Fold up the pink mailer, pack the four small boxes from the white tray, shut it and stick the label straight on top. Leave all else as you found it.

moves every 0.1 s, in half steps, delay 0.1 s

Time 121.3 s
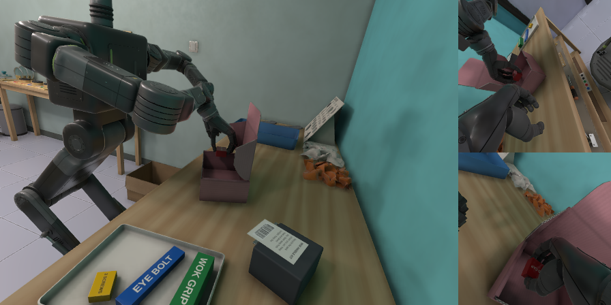C522 R502578455499600499600501508034t515520624i521570626m504570625r487569622l473567610e463527372 L488579502534594503493500600029t515475624i521431625m504431625r487430621l473428609e432506584

hold
hold
hold
Rt500512498r500498499
hold
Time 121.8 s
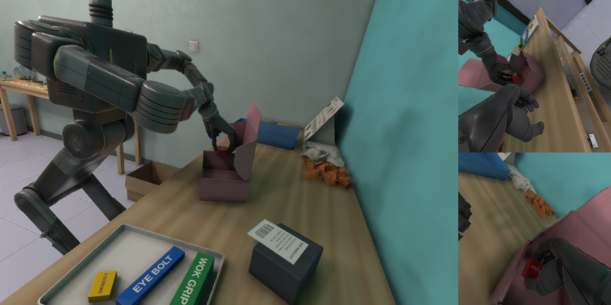C522 R502578456500600500600500508034t515520624i521570626m504570625r487569622l473567610e463527375 L488579502534594503493500600029t515475624i521431625m504431625r487430621l473428609e432506584

hold
R500498496
hold
hold
hold
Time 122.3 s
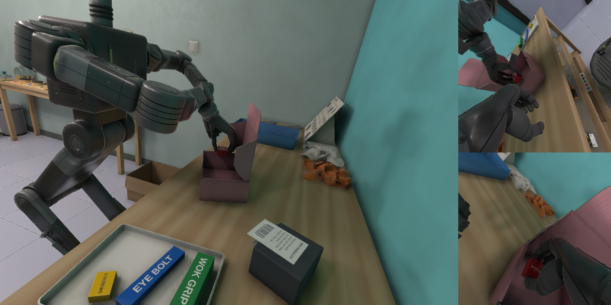C522 R502578455500600500600500508034t515520624i521570626m504570625r487569621l473567610e463527374 L488579502534594503493500600029t515475624i521431625m504431625r487430621l473428609e432506584

R499536498
R499574498
R498598497
R500586496e487542509
R500566496e491528508
R501542497
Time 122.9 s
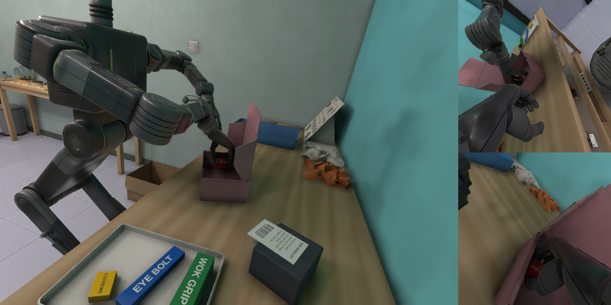C522 R502593455499600500600501508034t515520624i521570626m504570625r487569621l473567610e461535375 L488579502534594503493500600029t515475624i521431625m504431625r487430621l473428609e432506584

R499520498
hold
R499498498500502500500
hold
R499498498
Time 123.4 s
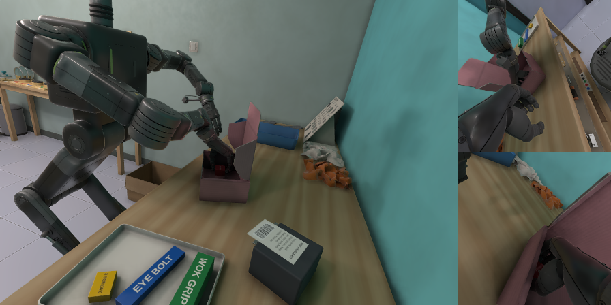C522 R502599455500600500600500508034t515520624i521570626m504570625r487569621l473567610e460537376 L488579502534594503493500600029t515475624i521431625m504431625r487430621l473428609e432506584

Rt500506499i500497499m500498499r500499500
Rt499500500i500499500m500499500r500499500
Rt500499500i500501500m500501500r500501500l500501500
Rt500499500i500502500m500502500r500502500l500502500
Rt500499500i500503500m500503500r500503500l500503500
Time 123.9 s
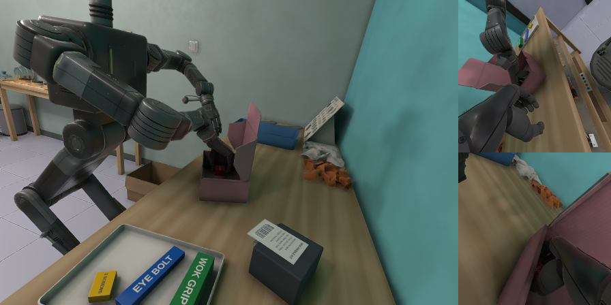C522 R502599455500600500600500507038t515518625i521571626m504570625r487570622l473567610e460537376 L488579502534594503493500600029t515475624i521431625m504431625r487430621l473428609e432506584

Rt500498500i500503500m500503500r500503500l500504500
Rt500493500i500509500m500508500r500510500l500512500
Ri500509500m500509500r500510500l500515500
Rt500496500r500508500
hold
hold
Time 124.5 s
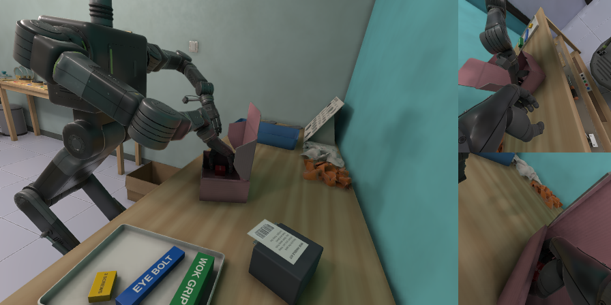C522 R502599455500600500600500507054t515511625i521581626m504581625r487581622l473584610e460537376 L488579502534594503493500600029t515475624i521431625m504431625r487430621l473428609e432506584

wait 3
R499474498
R499432498
R497398492e516448485
R494390480e514442474
R485412455e500452452
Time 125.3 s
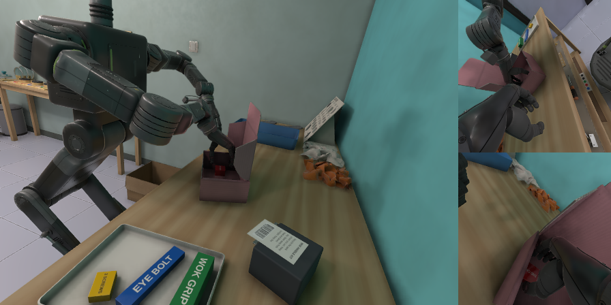C522 R502589455500600500600500507055t515511625i521582626m504582625r487582622l473585610e461533375 L488579502534594503493500600029t515475624i521431625m504431625r487430621l473428609e432506584

R475448421e480472425
R467480396e462486403
R463494383e448488393
R465494382e439484394
R469494385e432482397
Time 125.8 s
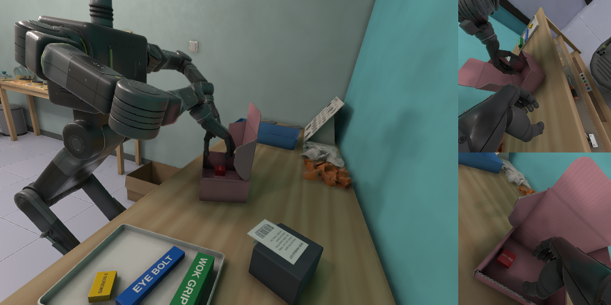C522 R496577436500600500600500507055t515511625i521582626m504582625r487582622l473585610e456526356 L488579502534594503493500600029t515475624i521431625m504431625r487430621l473428609e432506584

R476496385e423482402
R487498383e417480408
R496498379e412474414
R501500379
R504500379500502500500
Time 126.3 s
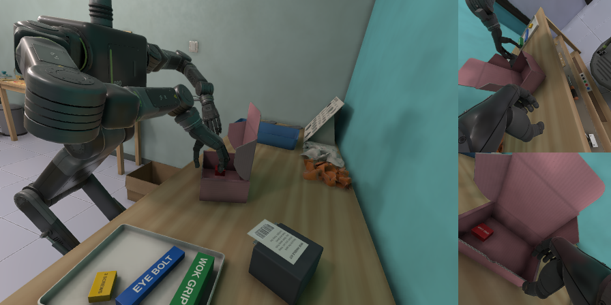C522 R492576409500600500600500507055t515511625i521582626m504582625r487582622l473585610e438521333 L488579502534594503493500600029t515475624i521431625m504431625r487430621l473428609e431506584

R504506379500506500500
R503510382500510500500
R504514379500514500500
R505516378500516500500e428482470
R505518378500518500500
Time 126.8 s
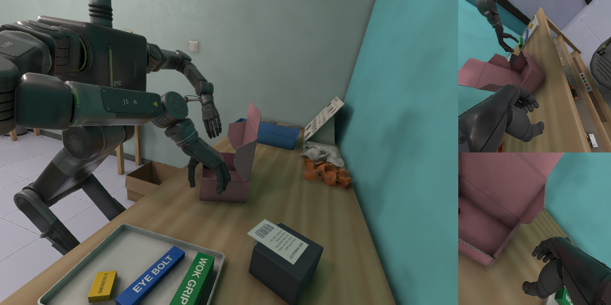C522 R493578380500600500600500502055t515511625i521582626m504582625r487582622l473585610e417517320 L488579502534594503493500600029t515475624i521431625m504431625r487430621l473428609e431506584

R506516380500520500500
R504518384500520500500
R505518381500520500500
R506518382500518500500
R506518382499518498500
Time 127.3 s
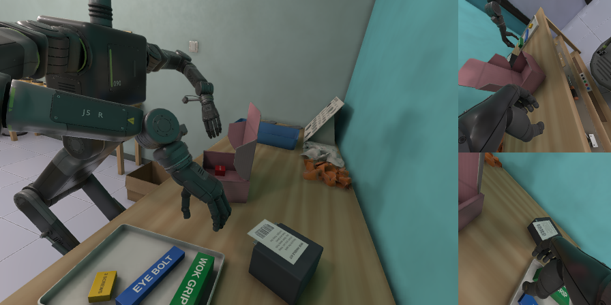C522 R494583352499600500599501486055t515511625i521582626m504582625r487582622l473585610e404515316 L488579501534594503493500600029t515475624i521431625m504431625r487430621l473428609e431506584

R506518382499518498500e481490496
R504514405500516500500e489492498
R503506446
hold
hold
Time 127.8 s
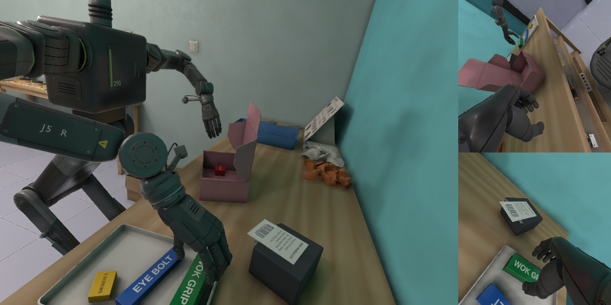C522 R495586328500600501597501474055t515511625i521582626m504582625r487582622l473585610e399513315 L488579501534594503493499600029t515475624i521431625m504431625r487430621l473428609e431506584

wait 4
R501500502
hold
hold
hold
R499520498500502500500
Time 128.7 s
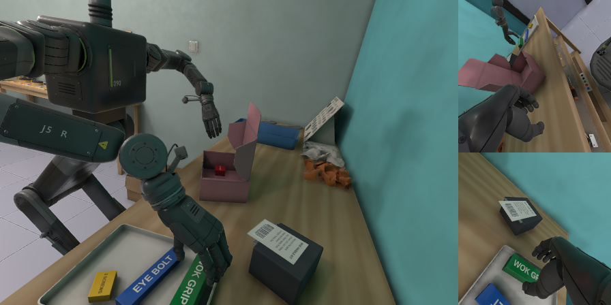C522 R495587328500600500597500474055t515511625i521582626m504582625r487582622l473585610e399513315 L488579501534594503493499600029t515475624i521431625m504431625r487430621l473428609e432506584

R500540496
R498550497
R501538497
R499522498
hold
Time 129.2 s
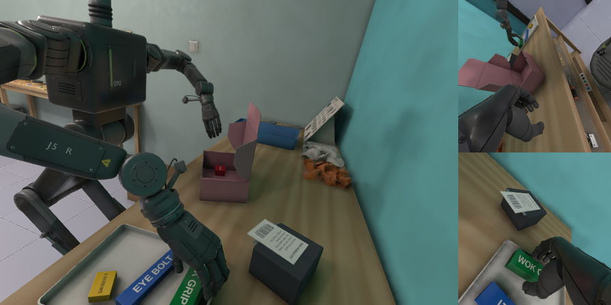C522 R495595328500600500596500473055t515511625i521582626m504582625r487582622l473585610e401516316 L488579501534594503493499600029t515475624i521431625m504431625r487430621l473428609e432506584

hold
hold
Rt500507500i500496500m500495500r500495500l499497500
hold
Rt500507500i500495500m500495500r500495500l500497500
Rt500505500i500494500m500495500r500495500l500497499
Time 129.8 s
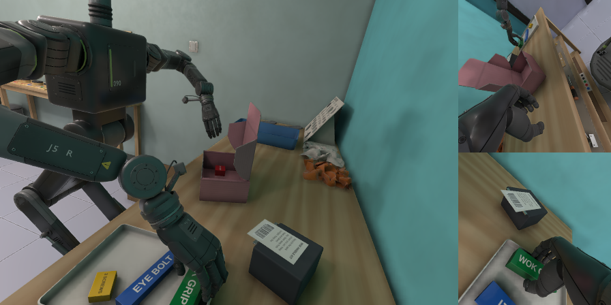C522 R495595328500600500596500473046t515517625i521579626m504577625r487578622l472582610e401516316 L488579501534594503493499600029t515475624i521431625m504431625r487430621l473428609e432506584

Rt500504500i500494500m500495500r500495500
Rt500504500i500494500m500495500r500495500l500496500
Rt500505500i500493500m500495500r500495500l500494500
Rt500500499i500496500m500495500r500495500l500494500
Rt500504499i500497499m500500499r500494500l500492500
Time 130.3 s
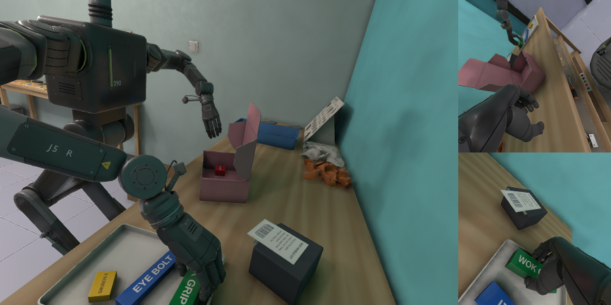C522 R495595328500600500596500473035t515521625i521571626m504571625r487571622l473575609e401516316 L488579501534594503493499600029t515475624i521431625m504431625r487430621l473428609e432506584

Rt501510498i500496498m500500499r500496500l500493500
Rt501515497i500495498r500499500
Rm500498500r500498499l500498500
Rt500512498i500493499
hold
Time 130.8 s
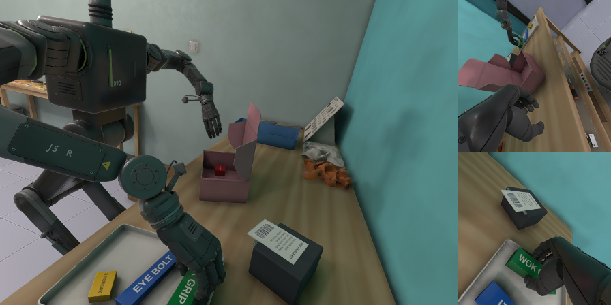C522 R495595328500600500596500473033t516523624i521571625m504571625r487569622l473568609e401516316 L488579501534594503493499600029t515475624i521431625m504431625r487430621l473428609e432506584

Rt499511498r501498499
hold
hold
hold
R501484502
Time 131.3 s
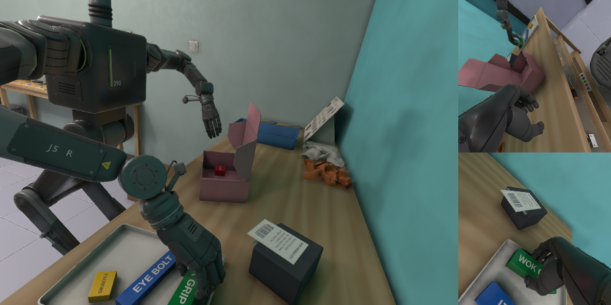C522 R495595328500600500596500473033t515522624i521570626m504570625r488569622l473568609e401516316 L488579501534594503493499600029t515475624i521431625m504431625r487430621l473428609e432506584

R501456502m500498499r500499500
R500424507
R500402519500498500500
R499408546500492500500
R498434582500484500500
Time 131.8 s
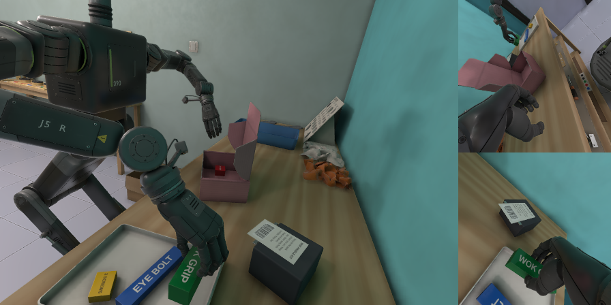C522 R495581330500600500596500474033t515522624i521570626m504571625r488570622l473568609e398513315 L488579501534594503493499600029t515475624i521431625m504431625r487430621l473428609e432506584

R495466608498480501500e517492501
R496480621500478500500e535498506
R498486623500478500500e540502507
R498488623501478502500e546506509
R496488621501478502500e552506512
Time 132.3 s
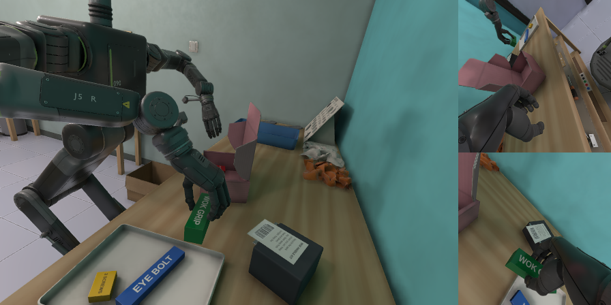C522 R494574355500600500599500490033t515522624i521570626m504571625r488570622l473568609e403511316 L488579501534594503493499600029t515475624i521431625m504431625r487430621l473428609e431506584

R496488621500478500500e560508516
R496490621500480500500e565510520
R496492621500484500500e575512528
R496492621501490502500e583514537
R496496621501494502500e587518544
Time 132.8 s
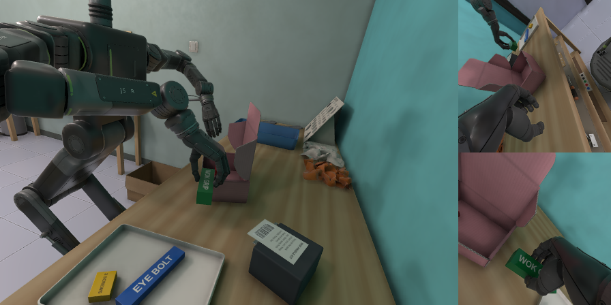C522 R493572384500600500600500506033t515522624i521570626m504571625r488570622l473568609e418514320 L488579501534594503493499600029t515475624i521431625m504431625r487430621l473428609e431506584

R496496621e594516554
R496498621e597518566
R503500617e594520577
R517504615e592522588
R538510604e583518589
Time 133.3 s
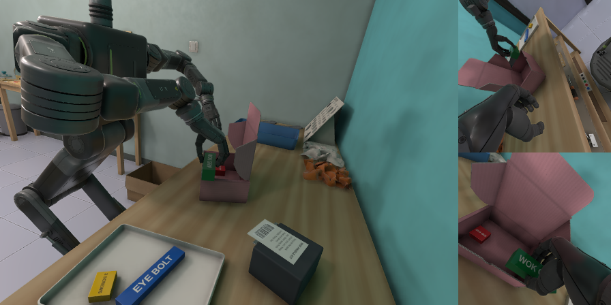C522 R493571413499600500600501507033t515522624i521570626m504571625r488570622l473568609e440518334 L488579502534594503493499600029t515475624i521431625m504431625r487430621l473428609e431506584

R565514587e571514585
R567514560e550510568
R543508530
R513500506501498497500
hold
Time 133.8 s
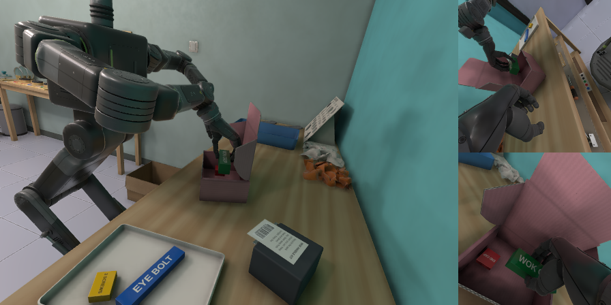C522 R504575429499600500600501507033t515522624i521570626m504571625r488570622l473568609e455521352 L488579502534594503493500600029t515475624i521431625m504431625r487430621l473428609e431506584

hold
hold
hold
hold
R498498497
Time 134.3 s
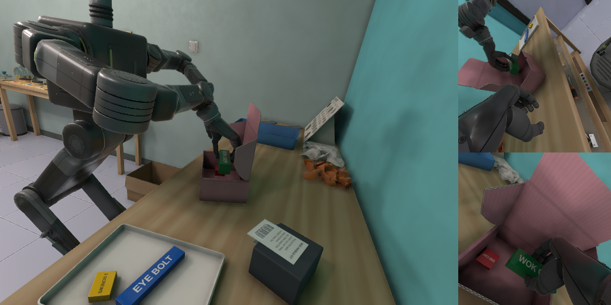C522 R504574429500600500600500508033t515522624i521570626m504571625r488570622l473568609e454521351 L488579502534594503493500600029t515475624i521431625m504431625r487430621l473428609e432506584

hold
hold
hold
R499538498
R499576498
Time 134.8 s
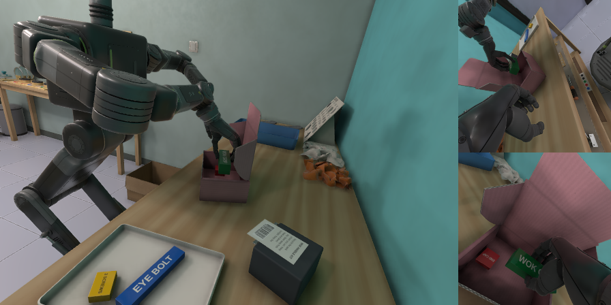C522 R504574429500600500600500508033t515522624i521570626m504571625r488570622l473568609e454521351 L488579502534594503493500600029t515475624i521431625m504431625r487430621l473428609e432506584

R496600498e490552511
R499586498e492542510
R499564498
R499542498
R500518500
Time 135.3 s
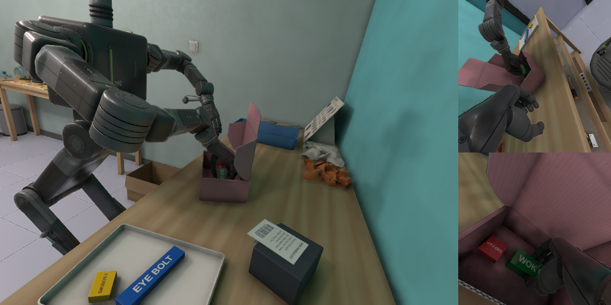C522 R504594429500600500600500508033t515522624i521570626m504571625r488570622l473568609e452531353 L488579502534594503493500600029t515475624i521431625m504431625r487430621l473428609e432506584

R499506498
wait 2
Rt500505499i500497499m500499499
Rt499500500i500499500m500499500r500499500
Rt500499500i500501500m500501500r500501500l500501500
Rt500499500i500502500m500502500r500502500l500502500
Rt500499500i500503500m500503500r500503500l500503500
Rt500498500i500503500m500503500r500503500l500504500
Rt500493500i500508500m500507500r500509500l500512500
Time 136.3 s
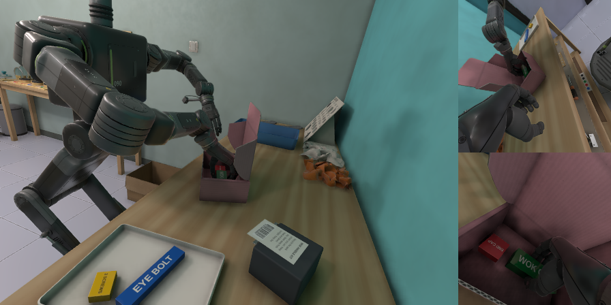C522 R504596429500600500600500508037t515520624i521573626m504573625r487572622l473569609e452532353 L488579502534594503493500600029t515475624i521431625m504431625r487430621l473428609e432506584

Rt500494500l500512500
Ri500504500l500508500
Rl500503500
Rm500501501
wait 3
R499476498
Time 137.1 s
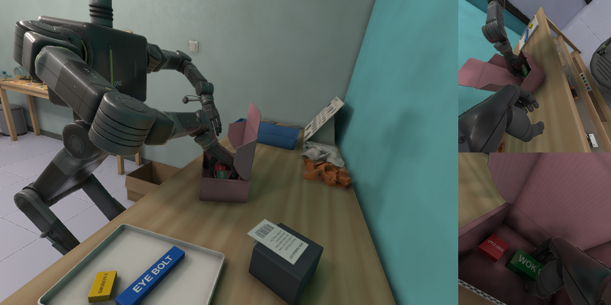C522 R504596429500600500600500508051t515513624i521580626m504580626r487581622l473583609e452532353 L488579502534594503493500600029t515475624i521431625m504431625r487430621l473428609e432506584

R499436498
R490406492e506450484
R469406482e497444469
R448430460e477458453
R436460437e454476435
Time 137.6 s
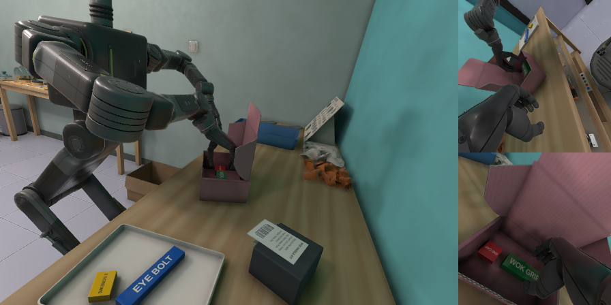C522 R501580427500600500600500508051t515513624i521580626m504580626r487581622l473583609e452525350 L488579502534594503493500600029t515475624i521431625m504431625r487430621l473428609e432506584

R442482413e433484422
R468494397e422482419
R488498389e418478424
R498500382500502500500
R497502383500506500500
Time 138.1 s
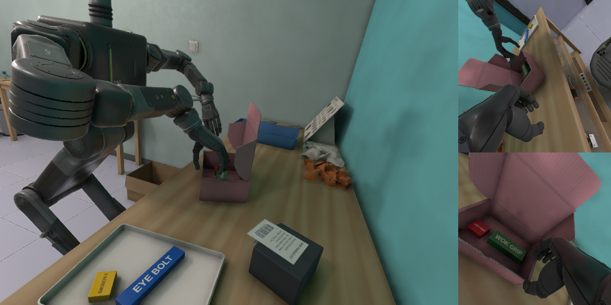C522 R492576405500600500600500508051t515513624i521580626m504580626r487581622l473583609e437520332 L488579502534594503493500600029t515475624i521431625m504431625r487430621l473428609e432506584

R491504385500510500500
R483510388501516502500
R476514387500524500500
R471516391500528500500e416486468
R469518392500530500500e420484475
